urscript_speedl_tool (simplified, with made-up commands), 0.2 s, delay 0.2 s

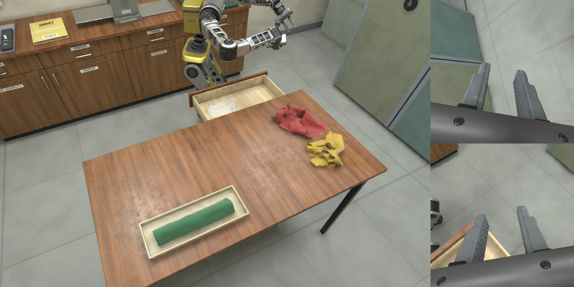R 366 837 1470, 27 68 68, 96 -26 -13, 37. L 512 872 1752, 61 67 -43, -70 71 10, 31. Base. Camera 1845, 0 76 65, 100 -1 0

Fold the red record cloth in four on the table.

right: speedl(in_tool([0.000, 0.000, 0.000, 0.00, 0.00, 0.00]), a=5)
right: rq_move(170)
left: speedl(in_tool([0.000, 0.000, 0.000, 0.00, 0.00, 0.00]), a=5)
left: rq_move(184)
set_base([0.007, 0.000, -0.06])
